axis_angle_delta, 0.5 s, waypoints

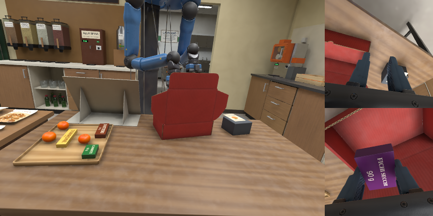R 428 -123 187, 35 -8 -93, 49 86 11, 54. L 305 121 238, 26 -4 -97, 17 98 0, 34. Base. Camera 1117 -684 424, -78 54 -32, 55 83 6

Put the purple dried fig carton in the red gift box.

right position: 6.0 2.3 -12.1; rotation: -0.13 0.19 0.97 12.0; gripper: 4.5
left position: 0.0 0.0 0.0
base: 0.0 0.0 0.0
